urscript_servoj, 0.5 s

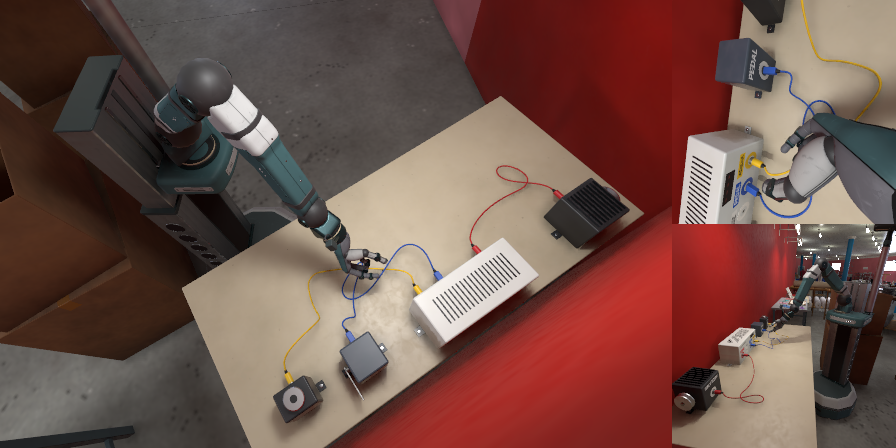R joints 32 39 117 -18 144, 579 -314 933, 95 -17 -26, -31 -36 -88, 29, tips 15 17 124, 15 78 125, 6 43 72. Torso joints 668. Base. Camera 568 -620 1844, -11 43 -90, 99 4 -10
servoj([0.5565, 0.6858, 2.0353, -0.3178, 2.5068])
rq_move(178)
set_thumb([0.015, 0.017, 0.124])
set_index([0.015, 0.078, 0.125])
set_middle([0.006, 0.043, 0.072])
set_torso([0.668])
set_base([0.000, 0.000, 0.0000])

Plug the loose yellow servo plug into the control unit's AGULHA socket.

servoj([0.6399, 0.4330, 2.3415, -0.3688, 1.9446])
rq_move(150)
set_thumb([0.015, 0.009, 0.124])
set_index([0.015, 0.084, 0.125])
set_middle([0.006, 0.043, 0.073])
set_base([0.000, 0.000, 0.0004])
